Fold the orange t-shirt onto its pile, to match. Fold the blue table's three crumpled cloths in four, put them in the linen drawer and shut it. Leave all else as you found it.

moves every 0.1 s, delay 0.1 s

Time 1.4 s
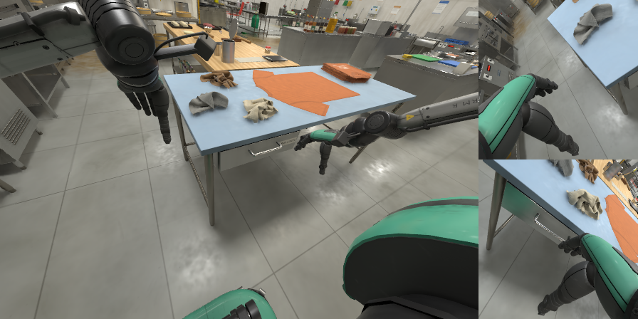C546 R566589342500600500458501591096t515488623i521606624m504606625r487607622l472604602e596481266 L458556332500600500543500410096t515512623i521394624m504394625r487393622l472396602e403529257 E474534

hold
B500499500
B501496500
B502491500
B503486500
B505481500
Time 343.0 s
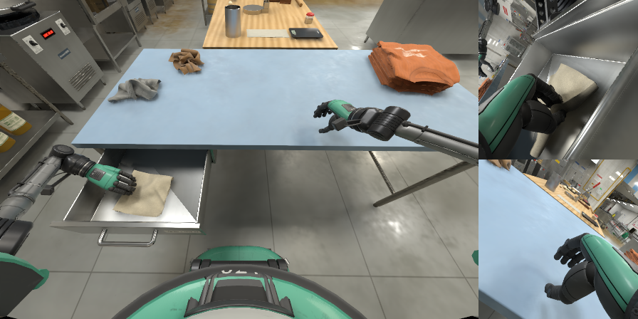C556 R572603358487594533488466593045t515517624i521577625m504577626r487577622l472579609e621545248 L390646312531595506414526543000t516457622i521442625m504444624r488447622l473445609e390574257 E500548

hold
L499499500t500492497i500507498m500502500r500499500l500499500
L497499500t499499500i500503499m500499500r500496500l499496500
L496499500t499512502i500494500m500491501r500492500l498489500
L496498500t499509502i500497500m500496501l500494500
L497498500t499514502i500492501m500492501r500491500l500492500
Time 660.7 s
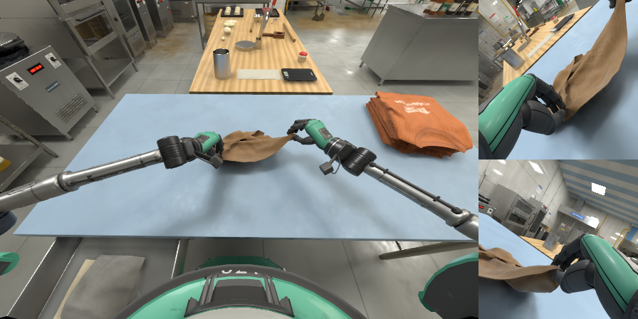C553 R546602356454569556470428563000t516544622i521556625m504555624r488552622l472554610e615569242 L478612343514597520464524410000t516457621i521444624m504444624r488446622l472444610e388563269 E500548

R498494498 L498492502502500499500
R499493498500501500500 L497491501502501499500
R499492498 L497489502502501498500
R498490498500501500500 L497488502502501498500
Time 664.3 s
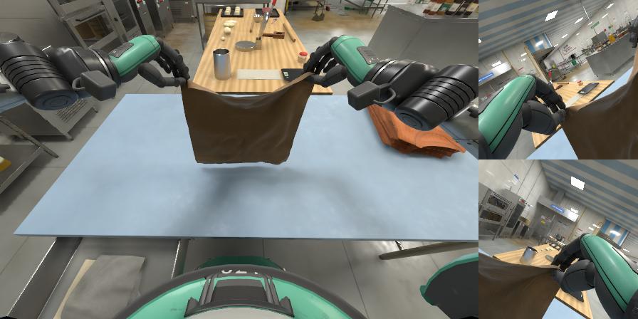C553 R538543344467569565485429568000t516544622i521556625m504555624r488552622l472554610e618561245 L464543344545574550465566433000t516457621i521444624m504444624r488446622l472444610e371536248 E500548

R499491498 L498491498501501499500
R499493498 L498492498
R499495499501501500500 L499495499
hold
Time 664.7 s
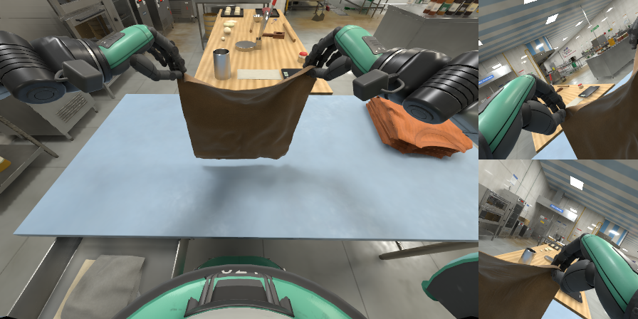C553 R538540343467569565485428568000t516544622i521556625m504555624r488552622l472554610e618560246 L463540344546573550465567434000t516457621i521444624m504444624r488446622l472444610e371535247 E500548

R500500500500500500500
hold
hold
hold
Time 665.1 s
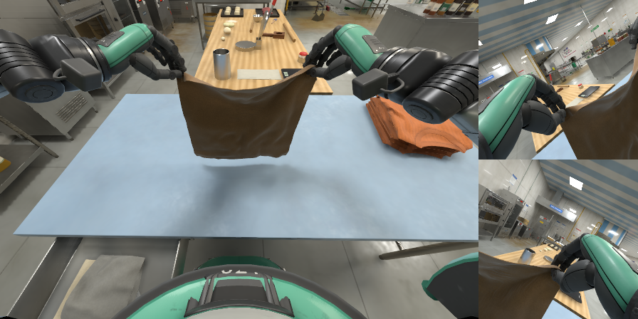C553 R538540343467569565485428568000t516544622i521556625m504555624r488552622l472554610e618560246 L463540344546573550465567434000t516457621i521444624m504444624r488446622l472444610e370535247 E500548

hold
hold
hold
hold
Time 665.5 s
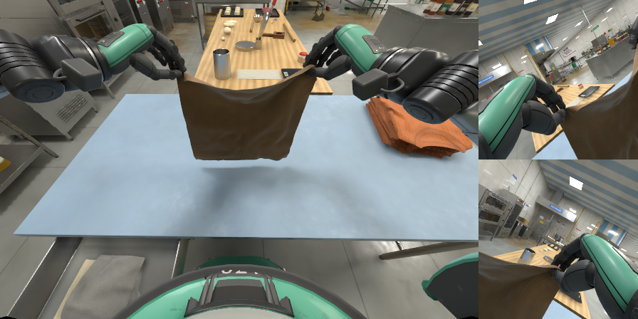C553 R538540343467569565485428568000t516544622i521556625m504555624r488552622l472554610e618560246 L463540344546573550465567434000t516457621i521444624m504444624r488446622l472444610e371535247 E500548

hold
hold
hold
hold
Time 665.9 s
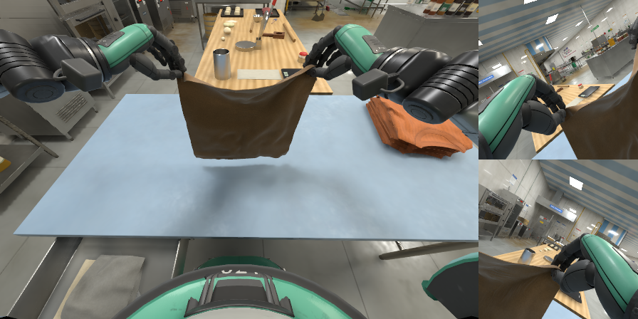C553 R538540343467569565485428568000t516544622i521556625m504555624r488552622l472554610e618560246 L463540344546573550465567434000t516457621i521444624m504444624r488446622l472444610e371535247 E500548

hold
hold
hold
hold
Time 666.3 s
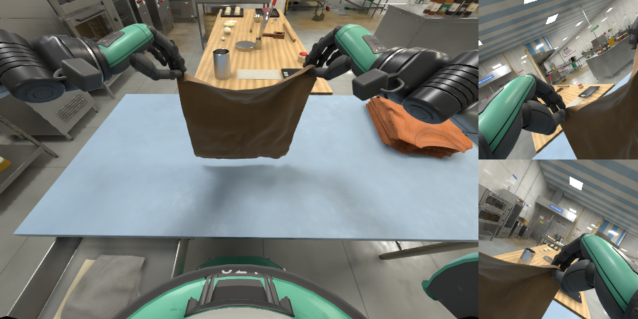C553 R538540343467569565485428568000t516544622i521556625m504555624r488552622l472554610e618560246 L463540344546573550465567434000t516457621i521444624m504444624r488446622l472444610e371535247 E500548

hold
hold
hold
hold
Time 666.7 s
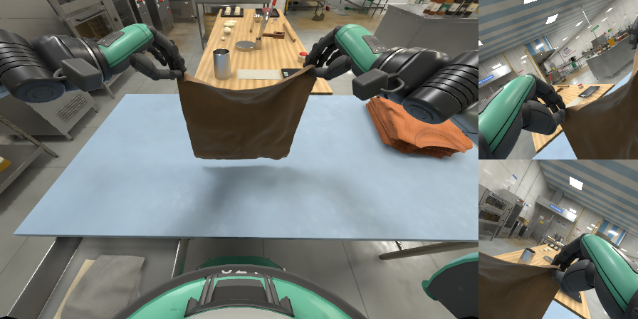C553 R538540343467569565485428568000t516544622i521556625m504555624r488552622l472554610e618560246 L463540344546573550465567434000t516457621i521444624m504444624r488446622l472444610e371535247 E500548

hold
hold
hold
hold
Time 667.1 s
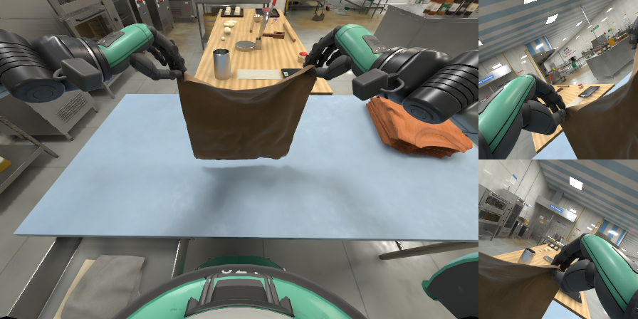C553 R538540343467569565485428568000t516544622i521556625m504555624r488552622l472554610e618560246 L463540344546573550465567434000t516457621i521444624m504444624r488446622l472444610e371535247 E500548

hold
hold
hold
hold
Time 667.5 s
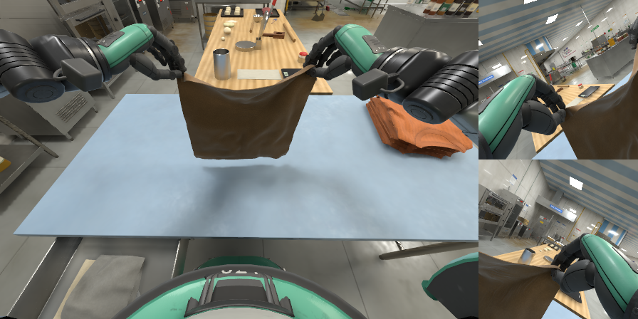C553 R538540343467569565485428568000t516544622i521556625m504555624r488552622l472554610e618560246 L463540344546573550465567434000t516457621i521444624m504444624r488446622l472444610e371535247 E500548

hold
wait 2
R501502499 L500502500
R501505499 L499505500
R501506500 L499506500
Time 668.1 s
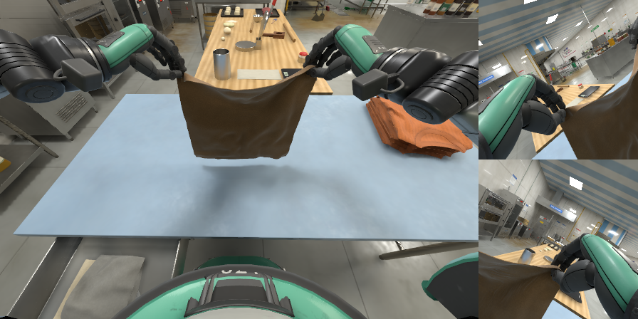C553 R538541343467569565485428568000t516544622i521556625m504555624r488552622l472554610e618560245 L463541344546573550465567434000t516457621i521444624m504444624r488446622l472444610e370535247 E500548

R501506500 L499506500
R501507499 L499507500
R501507499 L499507500
R501507500e501499496 L499507500
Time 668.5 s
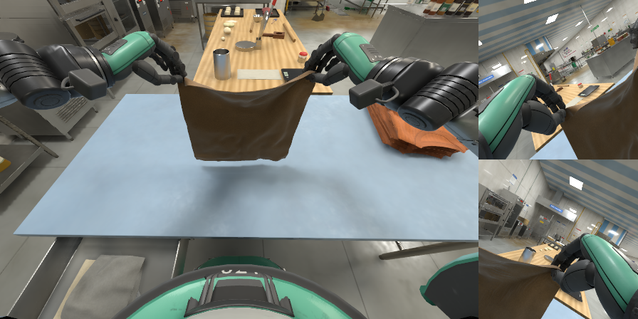C553 R538543343467569565485428568000t516544622i521556625m504555624r488552622l472554610e618561244 L463544344546573550465567434000t516457621i521444624m504444624r488446622l472444610e370535247 E500548

R501507500 L499507500
R501508500 L499508501
R501508499 L499508501
R501508500 L499508501
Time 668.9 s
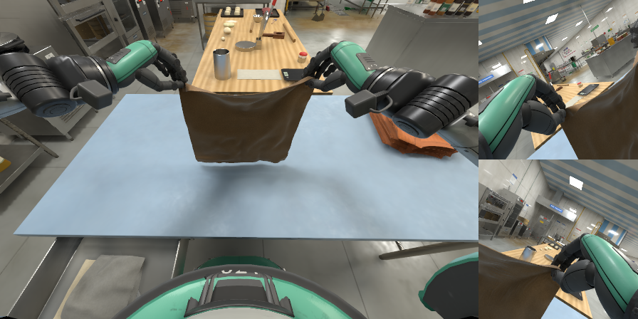C553 R539547343467569565485428568000t516544622i521556625m504555624r488552622l472554610e618561242 L462547344546573550465567434000t516457621i521444624m504444624r488446622l472444610e370536246 E500548

R501508500 L500508501
R501508501 L500507501
R500508501 L500507502
R500507503 L500508504
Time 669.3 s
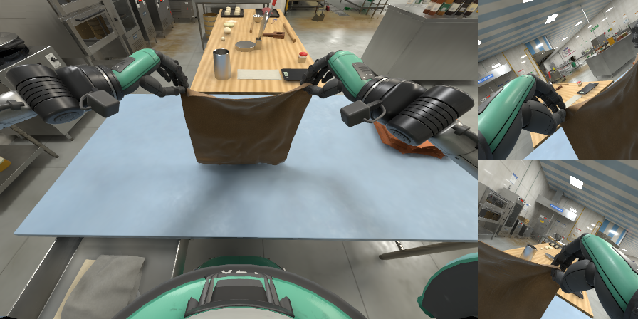C553 R539550343467569565485428568000t516544622i521556625m504555624r488552622l472554610e618563240 L462550345546573550465567434000t516457621i521444624m504444624r488446622l472444610e370536246 E500548

R500507504 L500508505
R500507506 L500507506
R500508507 L500507507
R500508508 L501508507
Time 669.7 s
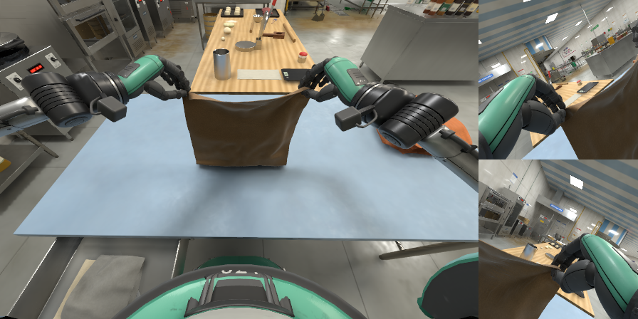C553 R539554345467569565485428568000t516544622i521556625m504555624r488552622l472554610e616566241 L462554347546573550465567434000t516457621i521444624m504444624r488446622l472444610e371539248 E500548

R500508508 L500508507
R501509508 L500508507
R500509507 L500509508
R500509508 L500509508
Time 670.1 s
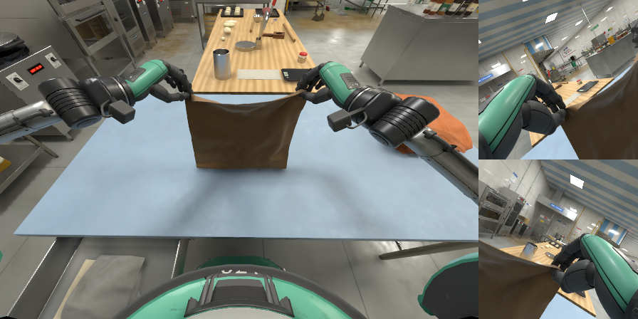C553 R539557348467569565485428568000t516544622i521556625m504555624r488552622l472554610e615568242 L462557350546574550465567434000t516457621i521444624m504444624r488446622l472444610e372540250 E500548

R500509508 L500509508
R501510509 L501509509
R501510509 L501510509
R501510510 L500510510
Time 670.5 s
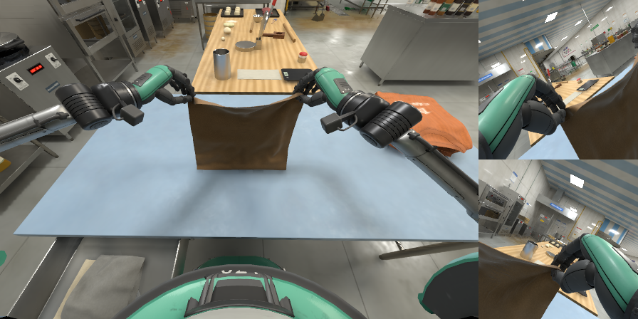C553 R539561352467569565485428568000t516544622i521556625m504555624r488552622l472554610e613570243 L463561353546574550465566434000t516457621i521444624m504444624r488446622l472444610e373543253 E500548

R500510510 L500510510
R500511510 L500510511e504503509
R500511510 L501511511
R501510511 L501510511
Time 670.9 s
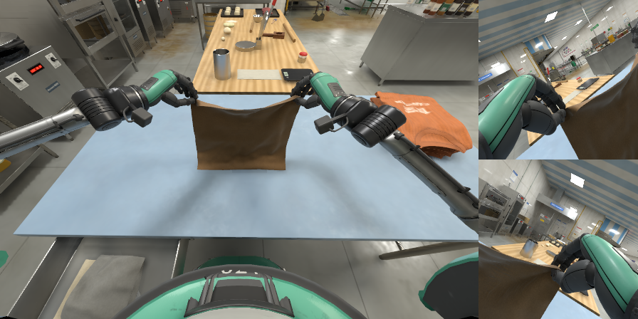C553 R540566356467569565485428568000t516544622i521556625m504555624r488552622l472554610e611573245 L463566358546574550465566434000t516457621i521444624m504444624r488446622l472444610e374545256 E500548

R501511512 L500511511
R500510511 L500511511
R500511511 L501510511
R501510511 L500510512
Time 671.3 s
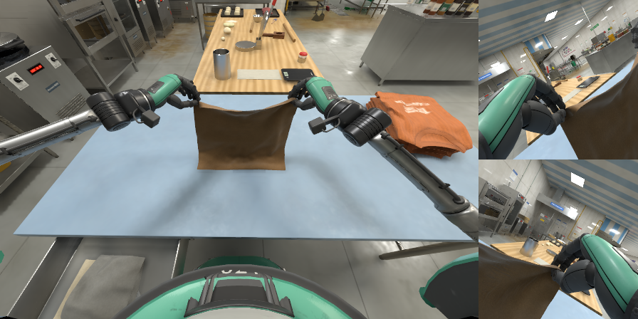C553 R540571361467569565485428568000t516544622i521556625m504555624r488552622l472554610e608576248 L463571363546574550465566434000t516457621i521444624m504444624r488446622l472444610e377548260 E500548

R501511511 L500510512
R500511511 L500511511
R500510512 L500511511
R500510512 L500510512
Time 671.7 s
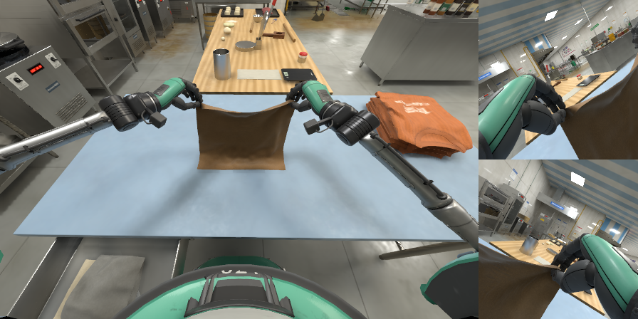C553 R540576366467569565485428568000t516544622i521556625m504555624r488552622l472554610e606578250 L463576368546574550465566434000t516457621i521444624m504444624r488446622l472444610e379551264 E500548

R501511511 L501509512
R501511511 L501510511
R501510511 L501510511
R500509511 L500510511
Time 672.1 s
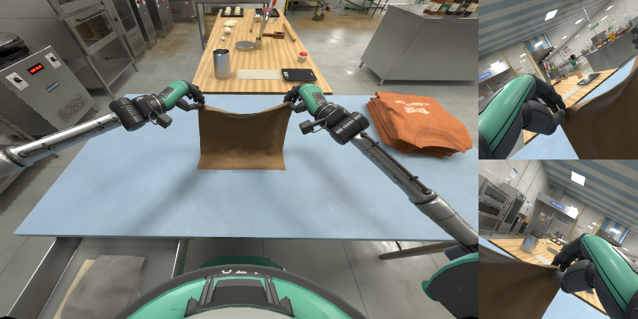C553 R540581371467568565485428568000t516544622i521556625m504555624r488552622l472554610e604579253 L464581373546574550465566434000t516457621i521444624m504444624r488446622l472444610e382553268 E500548

R500510511 L500510511
R500510511 L500509512
R501510511 L500510512
R501509511 L500509511
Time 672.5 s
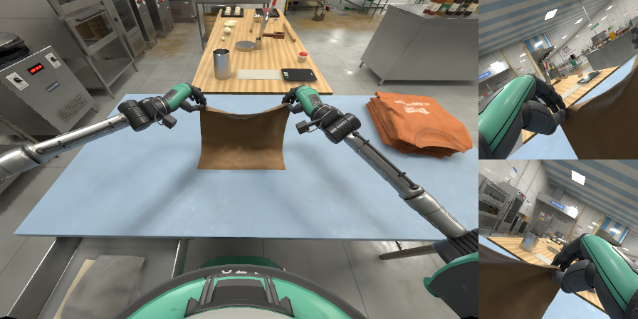C553 R540585376467569565485428568000t516544622i521556625m504555624r488552622l472554610e601580256 L464585378546574550465566434000t516457621i521444624m504444624r488446622l472444610e385554271 E500548

R501509511 L501510511
R500509511 L501509511
R500509510 L500509511
R500509510 L500508510
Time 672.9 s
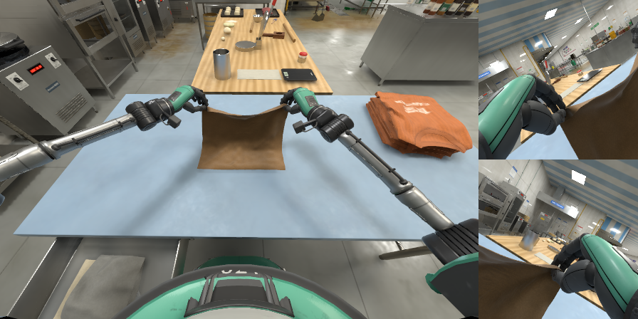C553 R541589381467569565485428568000t516544622i521556625m504555624r488552622l472554610e599580259 L464589383546574550465566434000t516457621i521444624m504444624r488446622l472444610e388554275 E500548

R500508510 L500508510
R501508510 L500508510
R501507510 L500508510
R501507510 L501508510
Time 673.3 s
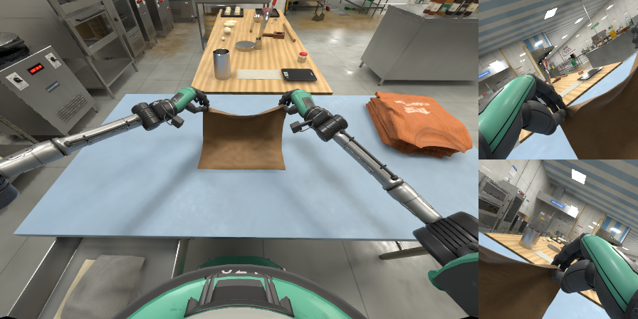C553 R541593386467569565485428568000t516544622i521556625m504555624r488552622l472554610e597580262 L464593387546574550465566434000t516457621i521444624m504444624r488446622l472444610e391555279 E500548

R500507509 L501507510
R500507508 L500507509
R500507508 L500506508
R501506509 L500506508
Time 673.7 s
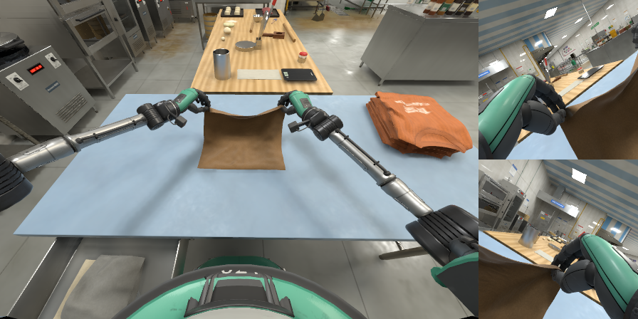C553 R541596389467568565485428568000t516544622i521556625m504555624r488552622l472554610e595580265 L464596391546574550465566434000t516457621i521444624m504444624r488446622l472444610e395555282 E500548

R500506508 L500506508
R500506507 L500506508
R500505507 L501506507
R501505507 L500505506
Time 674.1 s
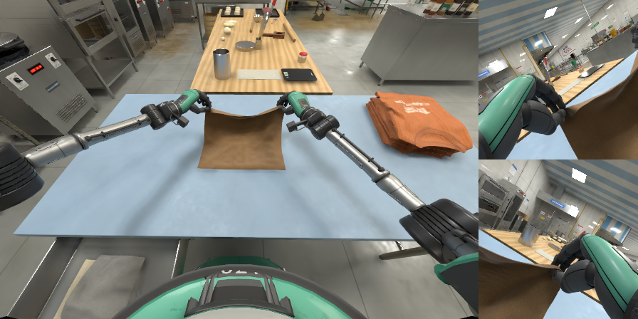C553 R541598393467568565485428568000t516544622i521556625m504555624r488552622l472554610e593580267 L465599394546574550465566434000t516457621i521444624m504444624r488446622l472444610e397555284 E500548

R501504506 L500504505
L500502504
hold
hold
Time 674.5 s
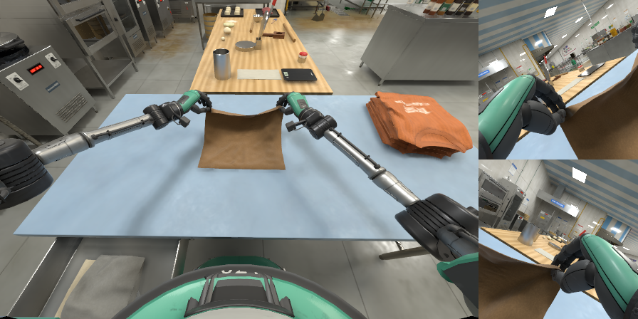C553 R542601395467569565485428568000t516544622i521556625m504555624r488552622l472554610e592579269 L465600397546574550465566434000t516457621i521444624m504444624r488446622l472444610e400555286 E500548

hold
hold
hold
R499500498 L499500497
R499500496 L499500495
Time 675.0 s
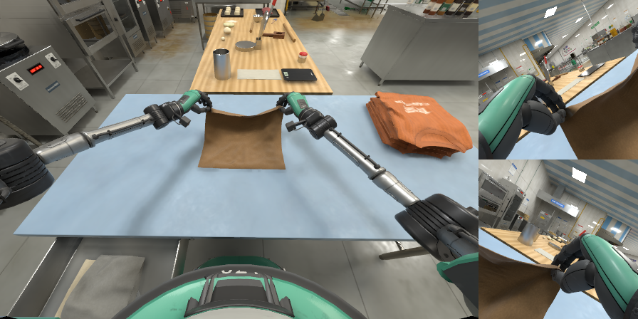C553 R541600395467569565485428568000t516544622i521556625m504555624r488552622l472554610e592579269 L465600397546574550465566434000t516457621i521444624m504444624r488446622l472444610e399556285 E500548

R499500493 L499500493
R500499492 L500500492
R500499491 L499499492
R500501490 L499500491501500499500
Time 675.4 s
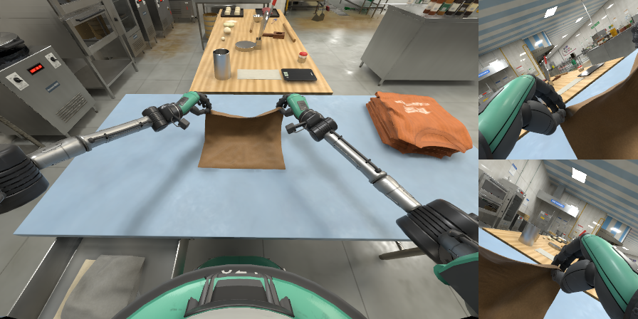C553 R541601391467569565485428568000t516544622i521556625m504555624r488552622l472554610e593581266 L464600394546574550465566434000t516457621i521444624m504444624r488446622l472444610e397557283 E500548

R499501490 L499501489
R499501489 L499501488500500500500
R499501488 L499501488
R499501487 L499501487
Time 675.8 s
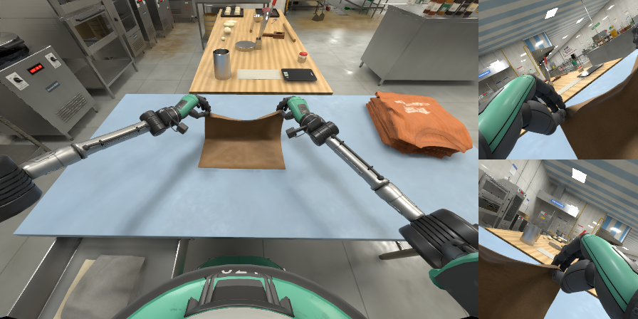C553 R541601387467569565485428568000t516544622i521556625m504555624r488552622l472554610e593583262 L464601389546573550465567434000t516457621i521444624m504444624r488446622l472444610e394559279 E500548

R499502486 L499502486
R499502485 L499502486
R499502485 L499502486
R499502485 L500502486
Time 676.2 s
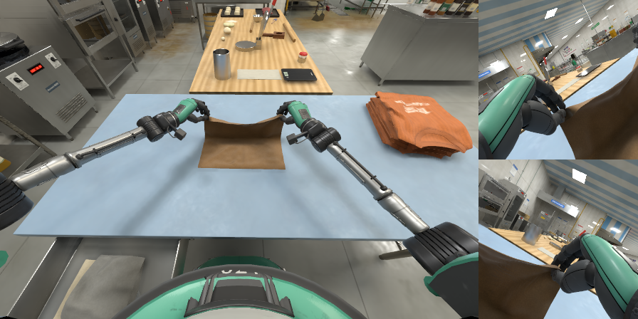C553 R540602381467568565485428568000t516544622i521556625m504555624r488552622l472554610e594586256 L464602383546573550465567434000t516457621i521444624m504444624r488446622l472444610e391562274 E500548

R499503485 L499503485
R499504485 L500503485
R499505485 L500504485
R500505485 L500506485
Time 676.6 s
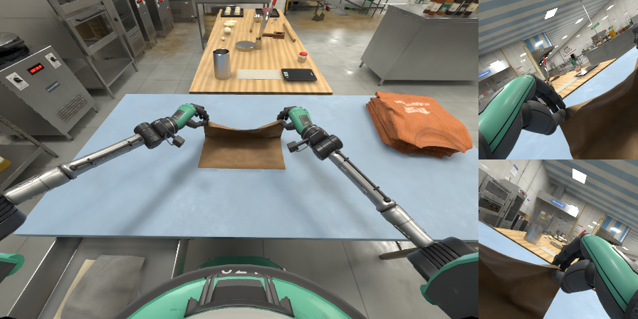C553 R540604374468568565485428568000t516544622i521556625m504555624r488552622l472554610e594588250 L463604377546573550465567434000t516457621i521444624m504444624r488446622l472444610e389566268 E500548

R499506485 L499507485
R499507485 L499507485
R499508485 L500507485
R500508485 L500508486
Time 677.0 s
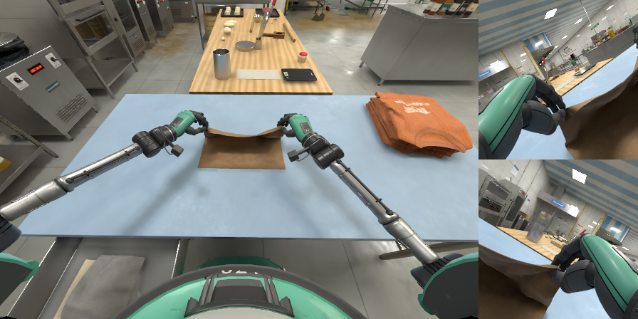C553 R539606368467568565485428568000t516544622i521556625m504555624r488552622l472554610e594591244 L463607370546573550465567434000t516457621i521444624m504444624r488446622l472444610e387569262 E500548

R500509486 L500508487
R500508487 L500507487
R499508488 L499507488
R499508488 L499508488
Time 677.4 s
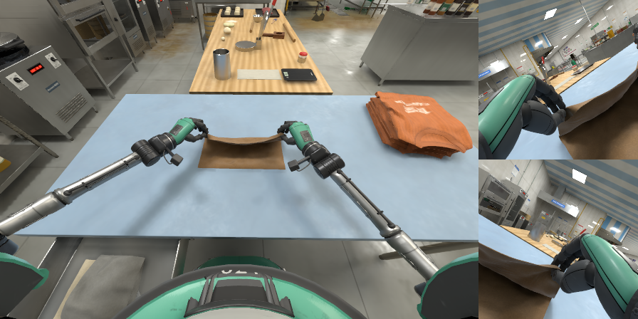C553 R539610362467568565485428568000t516544622i521556625m504555624r488552622l472554610e593592238 L463610365546573550465567434000t516457621i521444624m504444624r488446622l472444610e387572257 E500548

R499508489 L500508489
R500508489 L500508489
R500508490 L500507490
R500508491 L500507491
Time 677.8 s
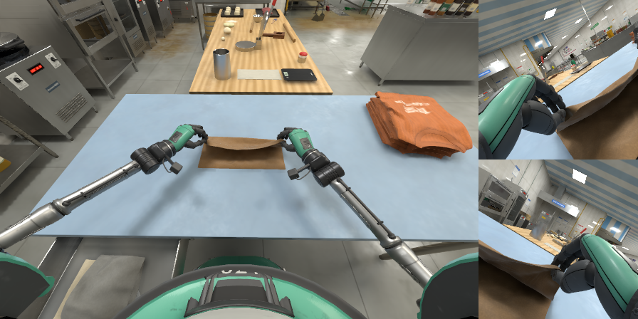C553 R539614358467568565485428568000t516544622i521556625m504555624r488552622l472554610e592594233 L462614360546573550465567434000t516457621i521444624m504444624r488446622l472444610e387575253 E500548

R499507492 L500507492
R499507493 L500507494
R500507493 L500507494
R500506494 L500506494
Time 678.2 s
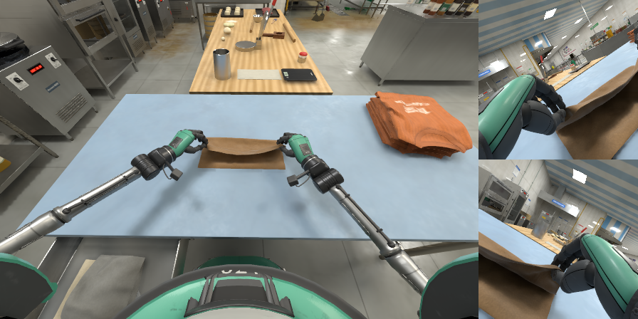C553 R539617355467568565485428568000t516544622i521556625m504555624r488552622l472554610e591594230 L462617358546573550465567434000t516457621i521444624m504444624r488446622l472444610e387577250 E500548

R500504496 L500504495
R500503497 L500503497
R500502498 L500502498
hold
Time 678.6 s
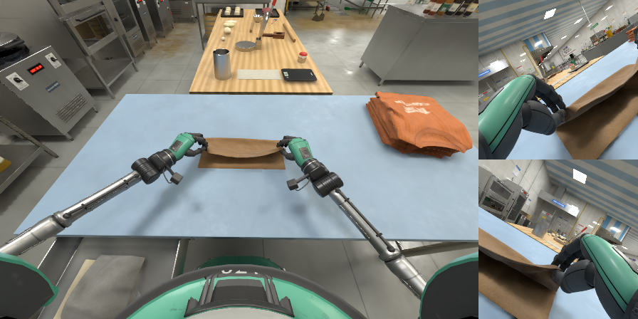C553 R539618353467568565485428568000t516544622i521556625m504555624r488552622l472554610e590595228 L462618356546573550465567434000t516457621i521444624m504444624r488446622l472444610e387577249 E500548

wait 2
R500500499 L500500499499500500500
R500500497 L500500498498499501500
R500501495 L500500497497499503500
R500502494 L500500496496500504500
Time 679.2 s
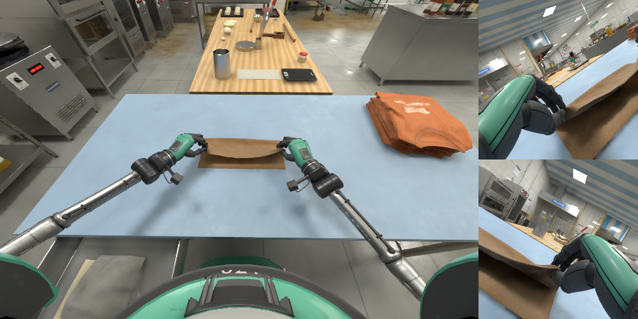C553 R539618352467568565485428568000t516544622i521556625m504555624r488552622l472554610e590595228 L462619355545575549465565432000t516457621i521444624m504444624r488446622l472444610e387577248 E500548

R500503493 L499500496495500504500
R499503493 L500501496494499505500
R499504492 L500502495493499505500
R500504492 L500502495493499506500
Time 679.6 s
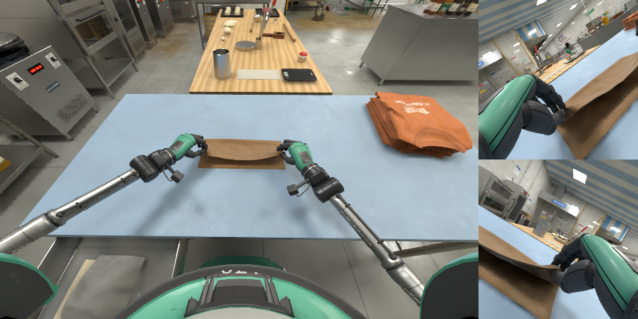C553 R539620349467568565485428568000t516544622i521556625m504555624r488552622l472554610e589595224 L462619353538582542461556427000t516457621i521444624m504444624r488446622l472444610e385574249 E500548

R500505492 L499502495493499506500e495489507
R500506492 L500503494492499506500
R500506493 L500503496492499506500
R499506494 L501504496493499506500
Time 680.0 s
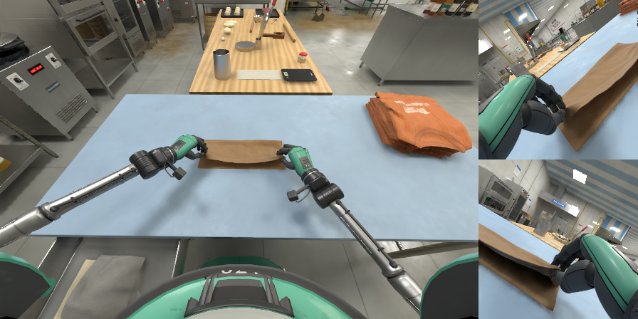C553 R539622346467568565485428568000t516544622i521556625m504555624r488552622l472554610e589595222 L461621351531589534458545421000t516457621i521444624m504444624r488446622l472444610e384571252 E500548

R499506495 L501503497493499506500
R500507495 L500503497494499505500
R500507496 L500504497494500504500
R500506496 L500504497495500504500
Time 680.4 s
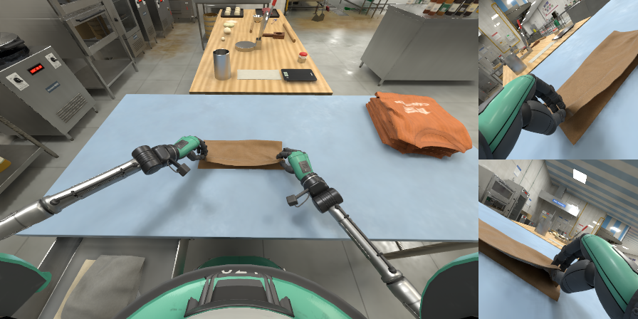C553 R538625344467568565485428568000t516544622i521556625m504555624r488552622l472554610e587596219 L461623349523594525456533416000t516457621i521444624m504444624r488446622l472444610e384569255 E500548

R500504497 L500502498496500504500
R500503498 L501502499
L500501500499500501500
hold
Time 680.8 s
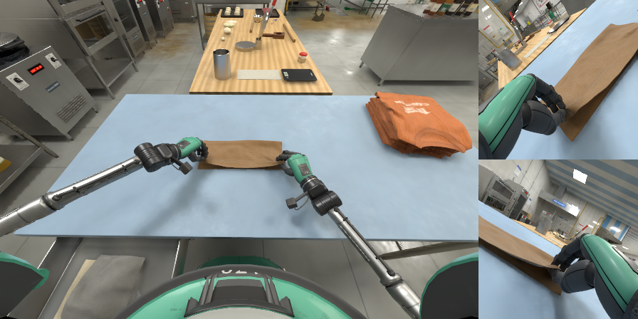C553 R538627343467568565485428568000t516544622i521556625m504555624r488552622l472554610e587596218 L461624348519596521455528415000t516457621i521444624m504444624r488446622l472444610e384569256 E500548

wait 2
R500499501t500508497
R500498502t500501500i499497498m500501500r500503500l500503500
R500498502t499493502i499502500m500504501r500507500l500505500
R499498502t499489502i500504500m500505501r500508500l501506499 Lt500493498
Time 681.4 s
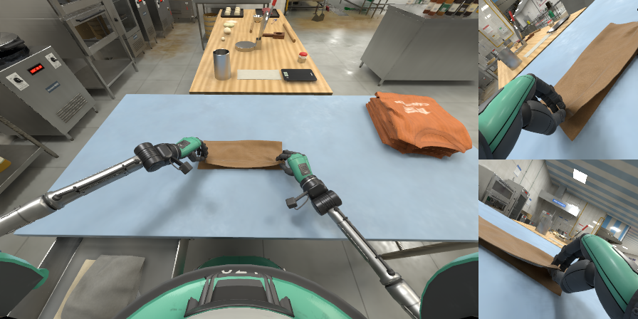C553 R538626344467568565485428568000t516544622i521556625m504556624r488554622l472556610e587596219 L461624349519596521455528415000t516457621i521444624m504444624r488446622l472444610e384569257 E500548

R499498502t499487503i500507501m500506501r500508500l500506500 Lt500496499i500503499m500501500r500499500l500499500
R499498502t500493502i500504501m500503501r500504500l500505500 Lt499505502i500498501m500497501r500494500l500494500
R500498502t500494500i500505500m500505500r500505500l500507500 Lt499512502i500492501m500493501r500493499l501494499
R500498502t500499500i500501500m500502500r500502500l500504500 Lt499512503i500494502m500495501r500493500l500494500
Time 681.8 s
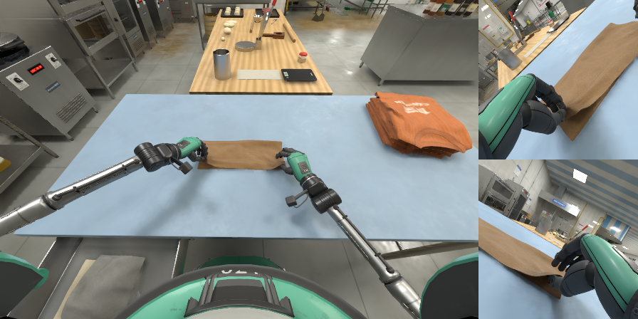C553 R538626344467568565485428568016t515531625i521562626m504562625r488562622l472563609e587596220 L461624349519596521455528415001t516459622i521444624m504442625r488443622l473441610e384569257 E500548

R500497502t500495500i500505500m500505500r500505500l500506500 Lt499513502i500491501m500492501r500491500l500491500
Lt500504500i500497500m500498500r500496500l499495500
R501498500t500497500i500503500 L500499500t500507500i500493500m500494500r500493500l500492500
R503499498 L500498500t500501500i500499500m500499500r500499500l500499500
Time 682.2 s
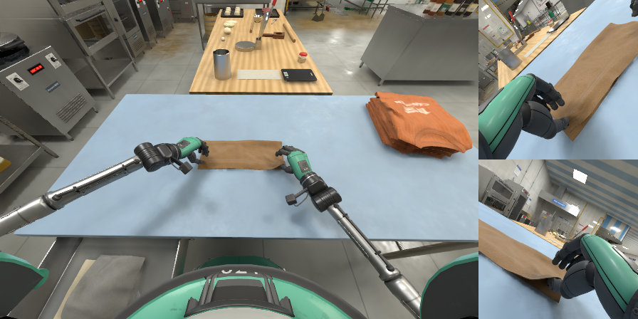C553 R538625345467568565485428568025t515527625i521567626m504567625r488567622l472569609e587596220 L461624349519596521455528415022t515471624i521435625m504435625r488435622l473433609e384569257 E500548

R505500497 L500497500t500506500i500494500m500494500r500494500l500494500
R506500496 L500496500t500502500i500498500m500498500r500498500l500498500
R506499495 L501496500t500507500i500493500m500493500r500493500l500493500
R507499494 L501495499t500510500i500491500m500491500r500490500l500491500
